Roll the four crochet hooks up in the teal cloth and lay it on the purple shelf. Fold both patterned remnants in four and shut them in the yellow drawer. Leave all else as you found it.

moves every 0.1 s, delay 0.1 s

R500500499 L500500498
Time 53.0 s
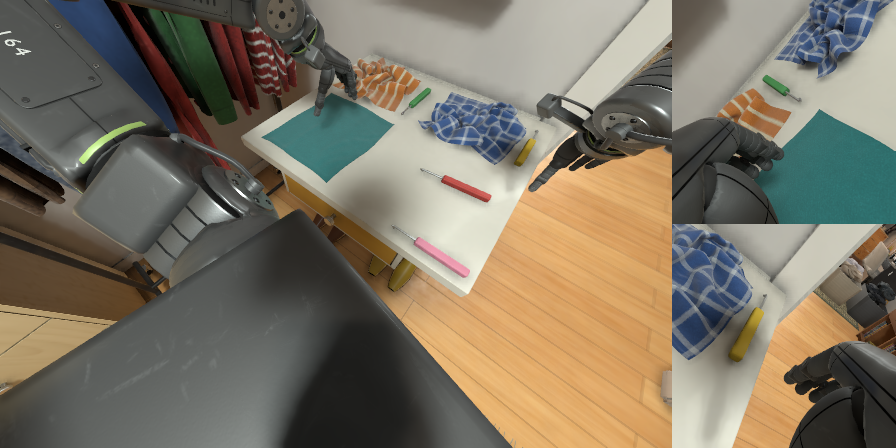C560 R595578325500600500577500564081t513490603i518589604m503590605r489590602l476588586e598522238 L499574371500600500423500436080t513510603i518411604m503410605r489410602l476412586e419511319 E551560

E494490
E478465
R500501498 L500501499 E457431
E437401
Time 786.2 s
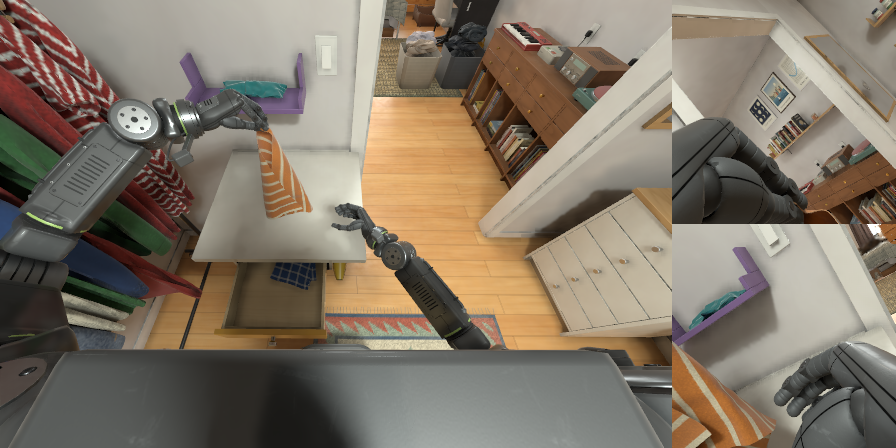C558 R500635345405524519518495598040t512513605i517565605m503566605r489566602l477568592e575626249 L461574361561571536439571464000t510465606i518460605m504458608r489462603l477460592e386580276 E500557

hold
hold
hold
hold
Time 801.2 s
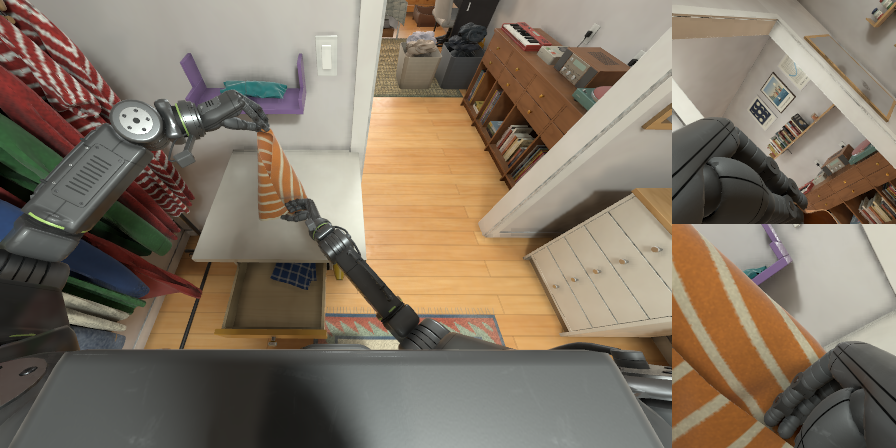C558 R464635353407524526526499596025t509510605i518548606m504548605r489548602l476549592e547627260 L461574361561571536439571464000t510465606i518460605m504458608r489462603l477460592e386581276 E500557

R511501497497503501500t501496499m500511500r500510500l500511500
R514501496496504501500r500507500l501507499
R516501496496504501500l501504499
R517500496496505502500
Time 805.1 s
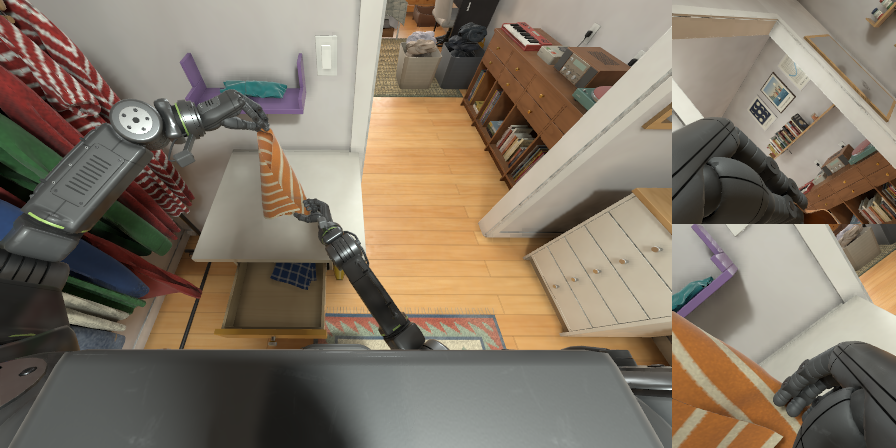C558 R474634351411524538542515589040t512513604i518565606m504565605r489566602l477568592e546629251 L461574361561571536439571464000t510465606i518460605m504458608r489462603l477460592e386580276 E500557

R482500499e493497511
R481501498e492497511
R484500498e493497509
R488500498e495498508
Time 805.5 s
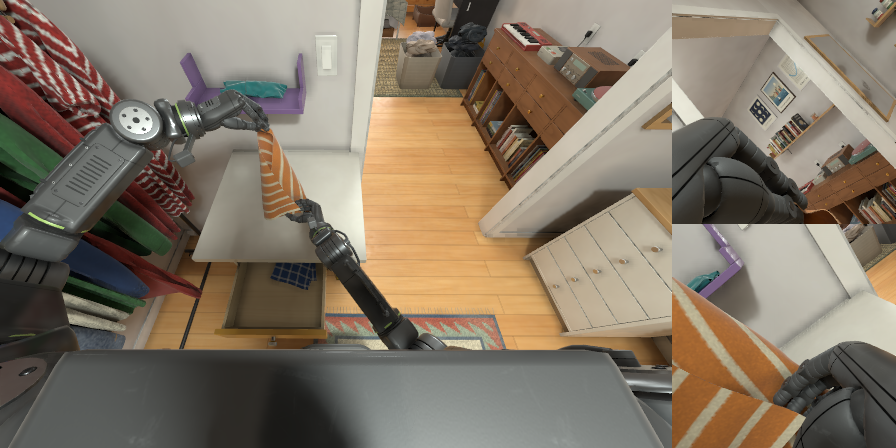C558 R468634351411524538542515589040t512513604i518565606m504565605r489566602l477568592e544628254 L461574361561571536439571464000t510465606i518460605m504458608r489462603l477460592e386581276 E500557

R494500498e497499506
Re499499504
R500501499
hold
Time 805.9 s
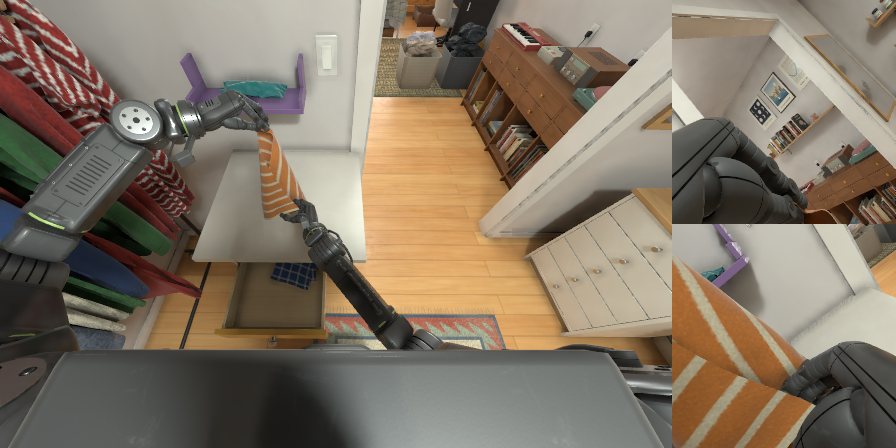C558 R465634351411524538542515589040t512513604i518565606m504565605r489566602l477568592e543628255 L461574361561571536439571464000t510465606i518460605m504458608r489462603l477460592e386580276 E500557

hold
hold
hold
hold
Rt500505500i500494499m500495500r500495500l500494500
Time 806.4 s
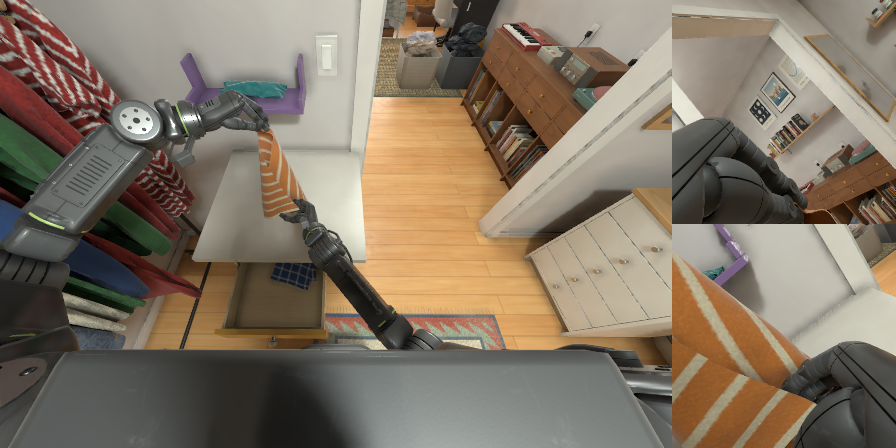C558 R465634351411524538542515589040t512513604i518565606m504565605r489566602l477568592e543628256 L461574361561571536439571464000t510465606i518460605m504458608r489462603l477460592e386581276 E500557

R502501499501499500500e508500508
R503501500501498499500t500505500i500494500m500495500r500495500l500495500e513499513
R504501501501497499500t500504500i500496500m500495500r500494500l500495500e516499515
R504501501502496499500t500503500i500496500m500495500r500494500l500495500e514498514
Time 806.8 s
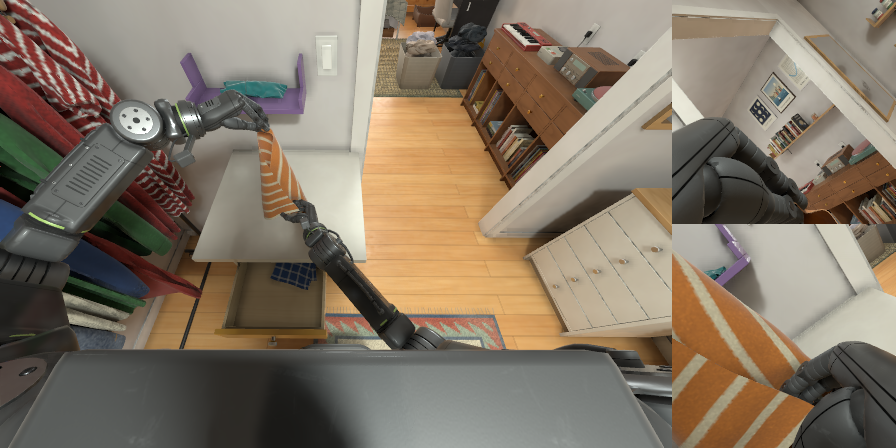C558 R465634351410524537541514590030t512517604i518559605m504561605r489562602l477562592e545628257 L461574361561571536439571464000t510465606i518460605m504458608r489462603l477460592e386581276 E500557

R504501501502496500500t500503500i500495500m500495500r500494500l500495500
R503501501502496500500t500504500i500495500m500495500r500494500l500495500
R503500501502496500500i500495500m500495500r500494500l500495500
R503500501502496499500t500504500i500495500m500495500r500494500l500495500
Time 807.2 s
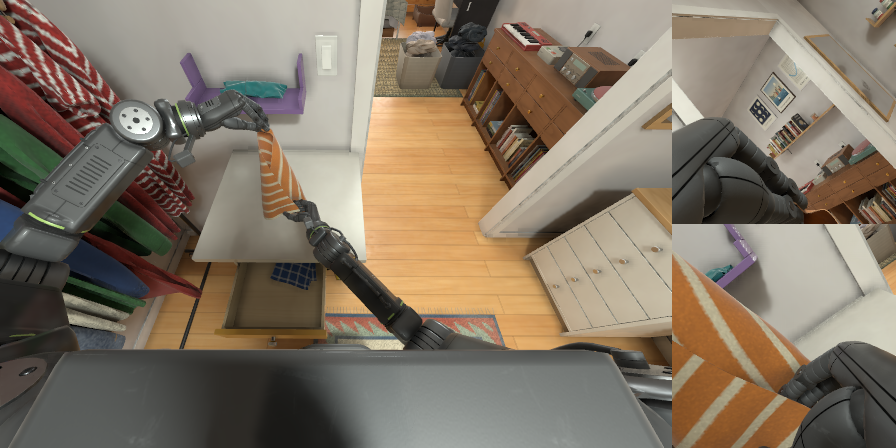C558 R466634351409524534537512592021t513521604i518554605m504555605r489554603l477556592e549627260 L461574361561571536439571464000t510465606i518460605m504458608r489462603l477460592e386581276 E500557

R504501501502496499500t500504500i500495500m500495500r500494500l500495500
R504501501502496499500t500504500i500495500m500495500r500494500l500495500
R504501501502496499500t500504500i500495500m500495500r500494500l500495500
Rt500504500i500495500m500495500r500495499l500495500
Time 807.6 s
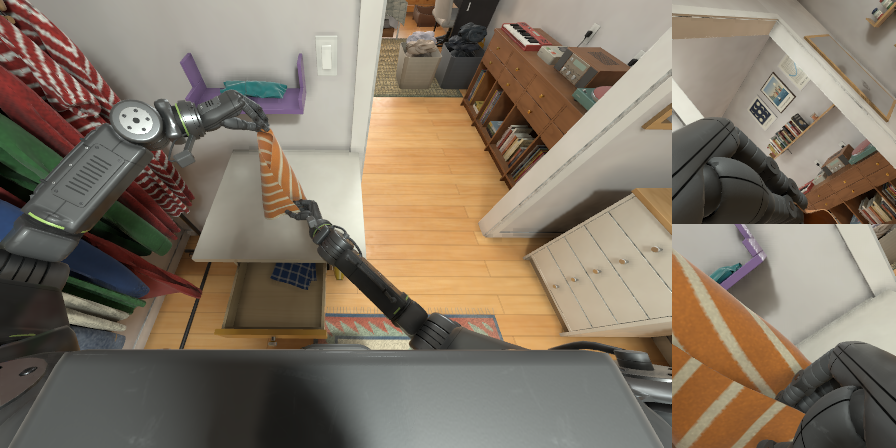C558 R467634352408524530533510594009t513526604i518547605m504548605r489546603l477549592e554626264 L461574361561571536439571464000t510465606i518460605m504458608r489462603l477460592e386581276 E500557

R502500500501498500500t500504500i500495500m500495500l500496500
Rt500505500
Rt500505500
R501501499500499500500t500505500i500495498m500495499r500496500l500495500
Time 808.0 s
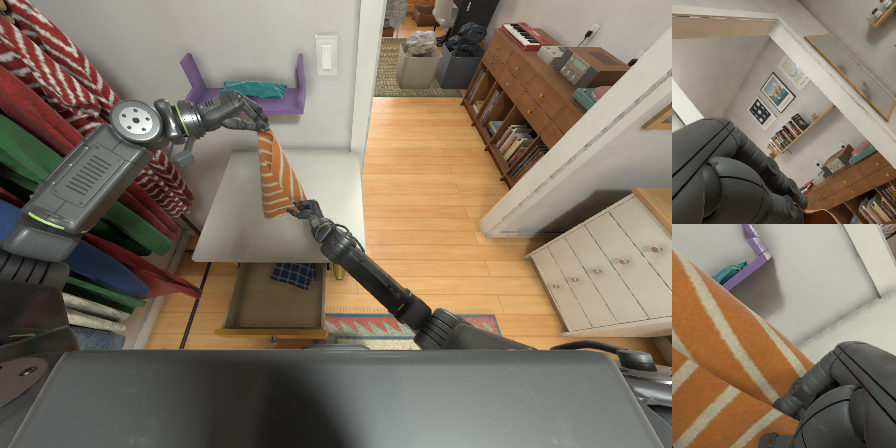C558 R467634352407524528531509595000t513530604i518543606m504543606r489542602l476544592e555626265 L461574361561571536439571464000t510465606i518460605m504458608r489462603l477460592e386581276 E500557

Rt500506500m500495500
Rt500507500
Rt501506498i499498499m500499499l501499500
R501500499t501512496i499494498m500496498
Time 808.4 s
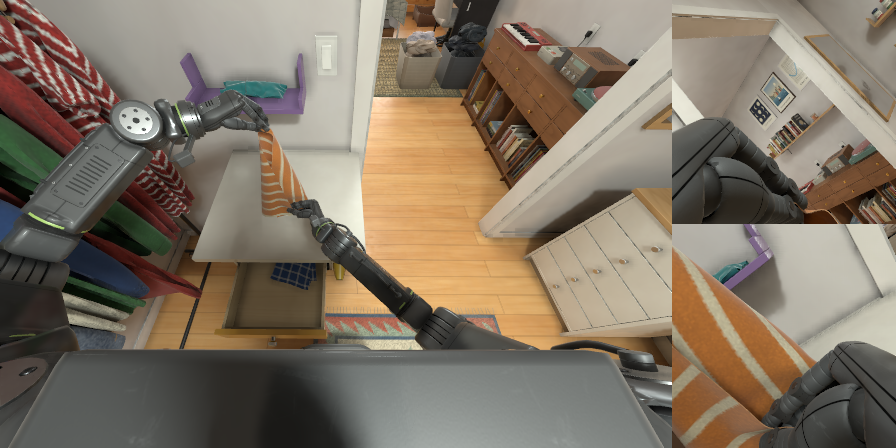C558 R467634352407524527530509595000t512531606i518542605m503540607r489539602l476540592e555626266 L461574361561571536439571464000t510465606i518460605m504458608r489462603l477460592e386581276 E500557

Rt502516494i499491497m500495497
Rt502517494m501494497
hold
hold
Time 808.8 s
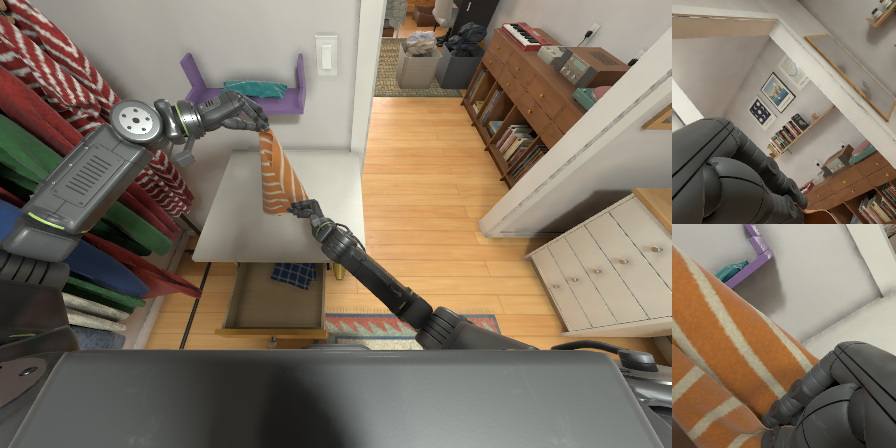C558 R467634352407524527530509595000t512533605i519541605m503540606r489538602l477540592e555626266 L461574361561571536439571464000t510465606i518460605m504458608r489462603l477460592e386581276 E500557

hold
hold
hold
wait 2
R503499499501499499500 L501501498499498498500
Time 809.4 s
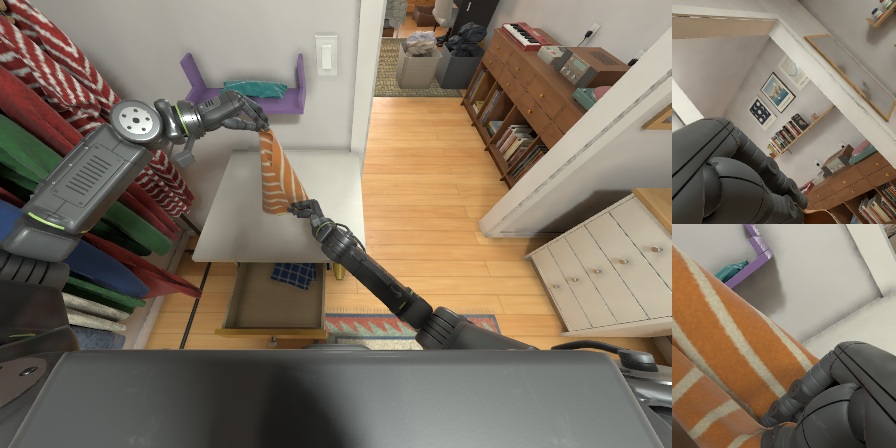C558 R467634352407524527530509595000t512533605i519541605m504540606r489538602l477540592e555626266 L461574361561571536439571464000t510465606i518460605m504458608r489462603l477460592e386581276 E500557

R506498498502498497500 L500501498499496495500
R510495498503496495500 L499502498498493490500
R513493498504494493500 L499502497497491487500
R514492498505493493500 L499503497497490486500e495504487
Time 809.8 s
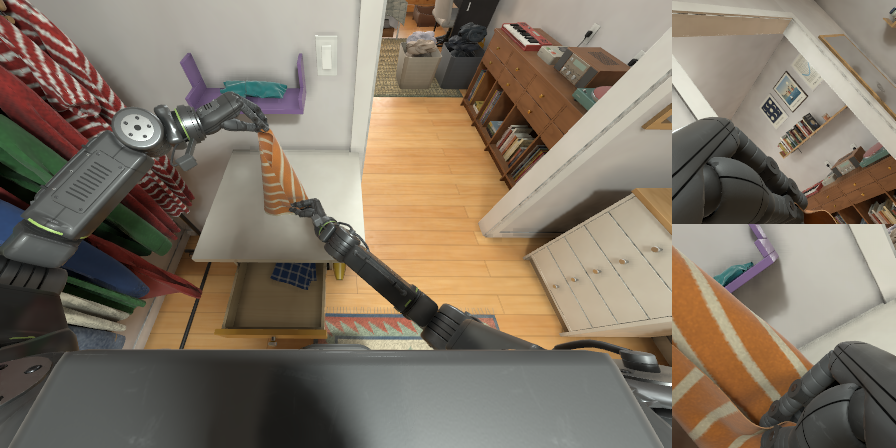C558 R470633352407528524526504596000t512533605i519541605m504540606r489538602l477540592e561625269 L461574361565565539449575458000t510465606i518460605m504458608r489462603l477460592e385582273 E500557

R514492498505493492500 L499502497497489485500
R514492498505493492500 L499503497497489485500
R514492498505493492500 L498503497497489485500
R515492498505493492500 L498503497497489485500
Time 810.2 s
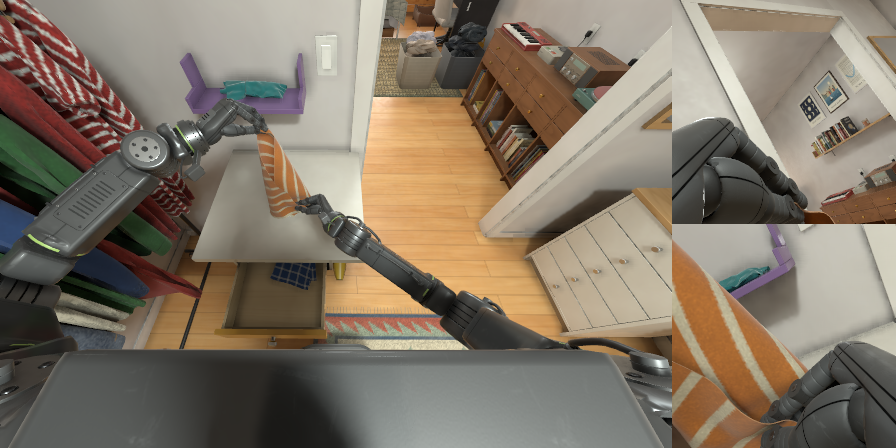C558 R474630351408535519519497598000t512533605i519541605m504540606r489538602l477540592e568622273 L460575360570556544467581451000t510465606i518460605m504458608r489462603l477460592e384583269 E500557

R514492497505493492500 L499503497497489485500
R514492497505493492500 L499503497497489485500
R514492498505493492500 L499503496497489485500
R514492498505493492500 L499503496497489485500
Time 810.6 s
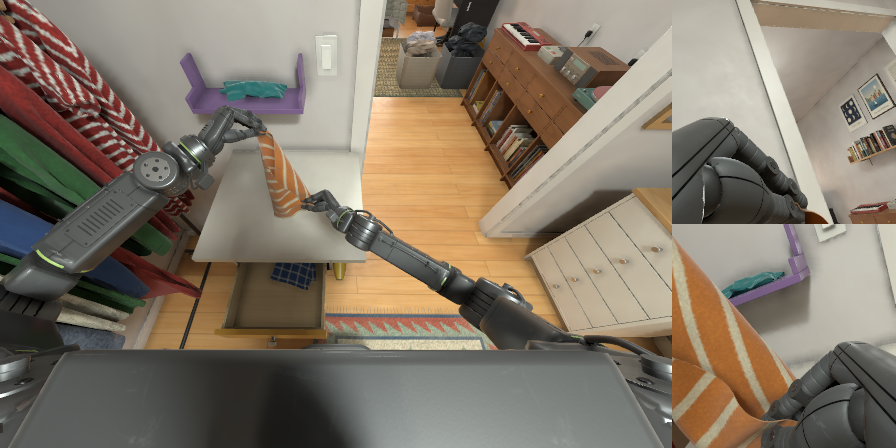C558 R478627351411543514511490599000t512533605i519541605m504540606r489538602l477540592e576616278 L459575360573545552488583445000t510465606i518460605m504458607r489462603l477460592e384587265 E500557

R514491497504493492500 L499503497496489485500
R514491498505494492500 L499503497496490485500
R514491498506494492500 L499504497496490484500
R514491499507495491500e518478513 L498505497497490484500e508516495
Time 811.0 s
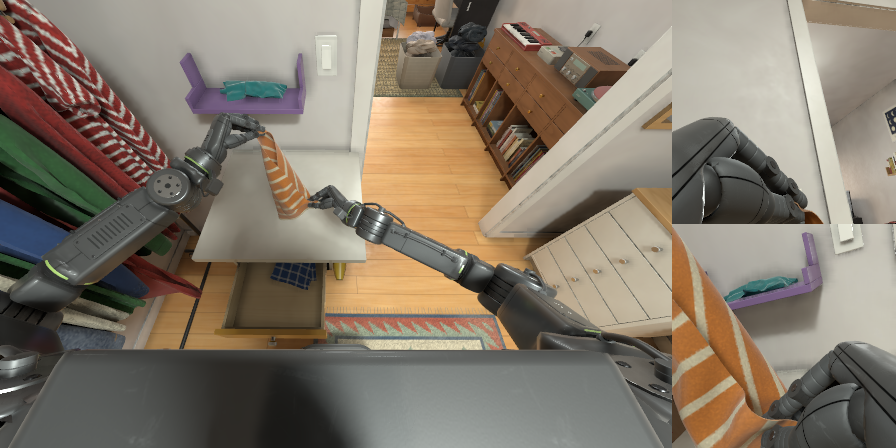C558 R483625350415551510502483599000t512533605i519541605m504540606r489538602l477540592e584610283 L459575360573534560511580441000t510465606i518460605m504459607r489462603l477460592e384588262 E500557

R513490500509496491500e517479512 L498506497497490484500e510519495
R513489500509497491500e514482510 L498507497496491484500e511519495
R512489500510497491500e513484508 L499507497496491484500
R513489500510497491500 L499507497496492484500
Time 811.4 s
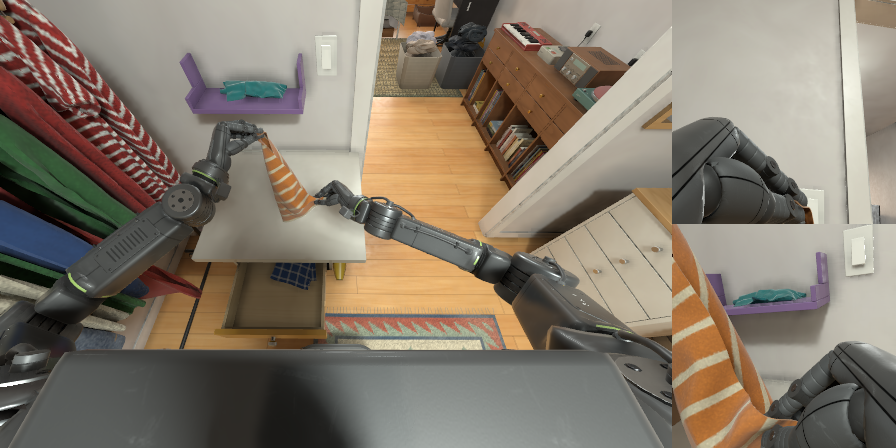C558 R488620351421560513494472596000t512533605i519541605m504540606r489538602l477540592e591603287 L457577359570521568536572441000t511465606i518459605m504459607r489462603l477460592e388596259 E500557

R512490500510497491500 L499507497496492484500
R513490501510497491500 L499507497496491483500
R512489500510497491500 L499506497496491483500
R513489500510498490500 L499507497496491484500
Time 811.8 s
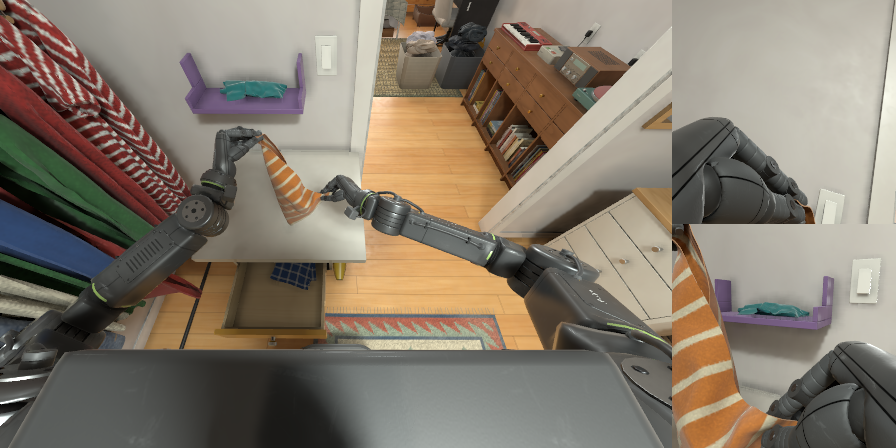C558 R492617351426565517488463592000t512533605i519541605m504540606r489538602l477540592e594599288 L457579359567512573553562442000t511465606i518459605m504460607r489462603l477460592e391601258 E500557

R513490500510498490500 L499506497496491484500
R513489500510498491500 L499507497496491484500
R512490500509497491500 L499506497496491483500
R512490500510497491500 L499506498496492484500
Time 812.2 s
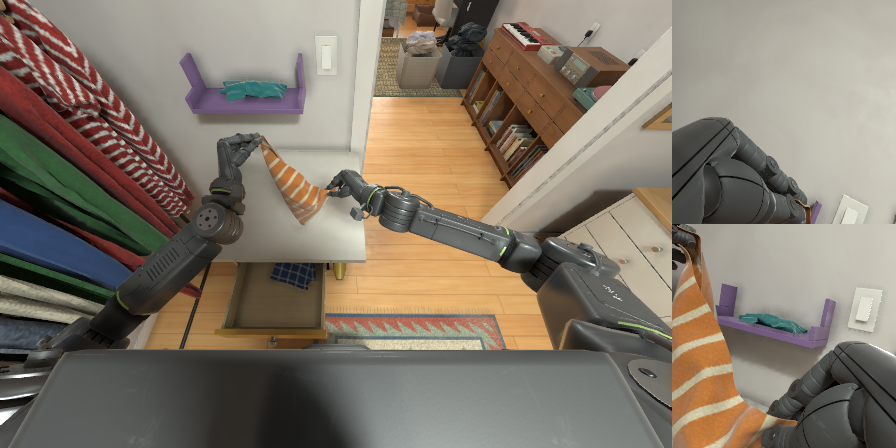C558 R496613352434571523481454586000t512533605i519541605m504540606r489538602l477540592e598594289 L456580358560503580570547446000t511465606i518459605m504460606r489462603l477460592e397608256 E500557

R512490500510498491500 L499507498496492484500
R511489501510499492500 L499508498496492484500
R510490501509501493500 L499509497495493483500
R509490501509502494500 L499511497494493483500
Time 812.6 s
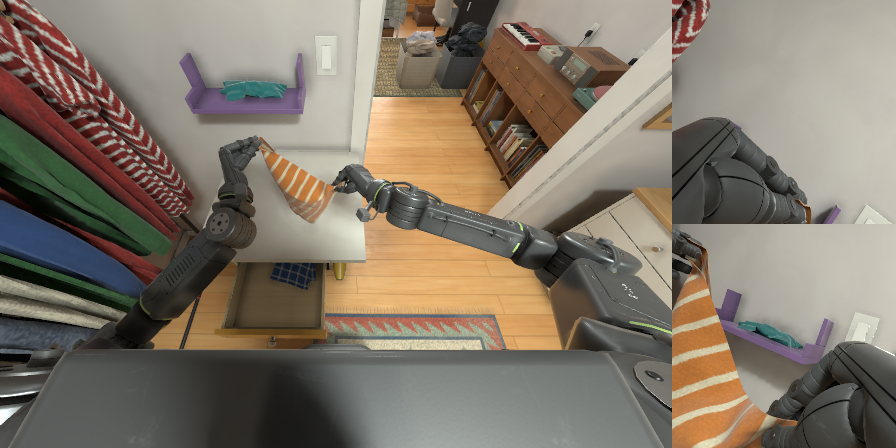C558 R501609353442575532473445579000t512533605i519541605m504540606r489538602l477540592e601590289 L454583358551495586583527452000t512465606i518459605m504460606r489462603l477460592e406616255 E500557

R509490501510503495500 L499512497494494483500
R508490502510503495500 L498512497494494483500
R508490502510503495500 L498511498494494483500
R508490502510504495500e503496500 L498511498494494483500
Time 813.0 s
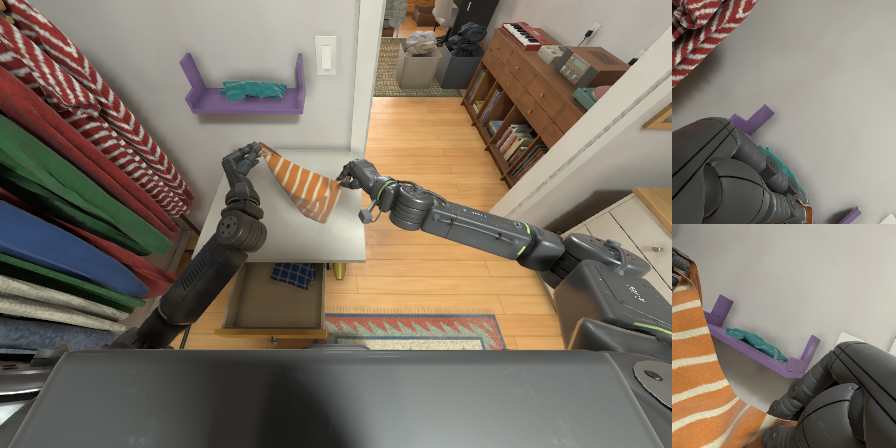C558 R504605354448574543472438573000t512533605i519541605m504540606r489538602l477540592e602590288 L453586358543491590590505457000t512465606i518458605m504461606r489462603l477460592e413620254 E500557

R508491501510504495500 L499512498494493483500
R508490501510504496500 L499512497494493483500
R508490501509503496500 L499512497494494483500
R508491502509503495500 L499511497494494483500
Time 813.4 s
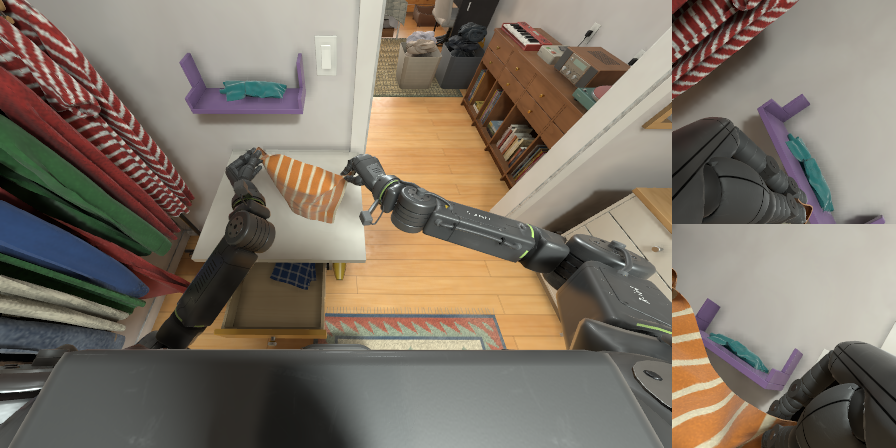C558 R506602355453571552472432568000t512533605i519541605m504540606r489538602l477540592e603589287 L453590357535490593592486464000t512465606i518458605m504461606r489462603l477460592e419623253 E500557

R508491502510503495500 L498511498494494483500
R507491502510504495500 L498511498494494483500
R507491501510504495500 L498511498495494484500
R506492501508503496500 L499509498495495486500
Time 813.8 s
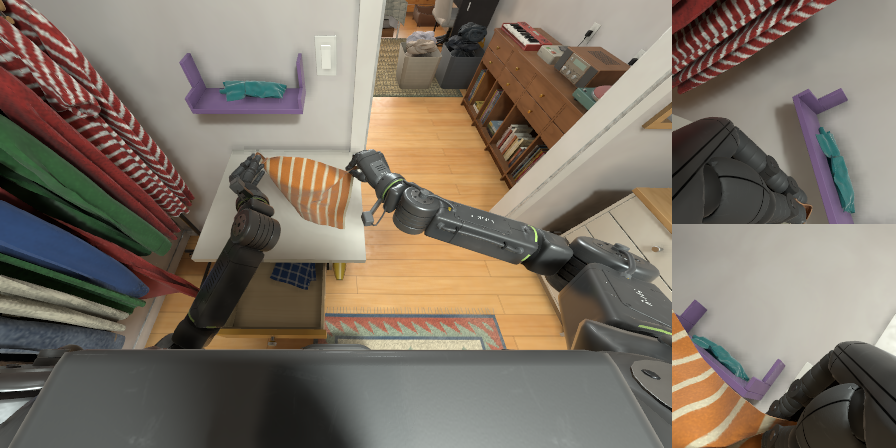C558 R509599357459567562471426561000t512534605i519541605m504540606r489538602l477540592e604590287 L452593357527490596589465471000t512465606i518458605m504461606r489462603l477460592e426626253 E500557

R505494501506502497500 L499508498496496489500
R503497500
hold
R500500499501500500500 L500501499500499499500
